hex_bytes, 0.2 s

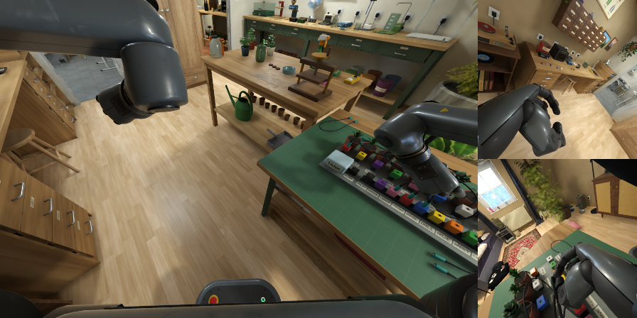R 574 372 242, 84 54 10, -4 23 -97, 0, tips 15 42 108, 24 50 109, 6 45 63, -14 43 56. L -254 182 371, -21 40 89, 90 -27 33, 5, tips 17 -31 108, 25 -61 109, 6 -44 75, -13 -40 66. Base. Head -1 47. Camera 527, 0 74 68, 100 0 0

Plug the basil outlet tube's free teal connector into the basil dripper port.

8147E87C9800800800FFF800800800800800800800800800800800800800800800800800800F43800800800800800800800800800800800800800800800800800
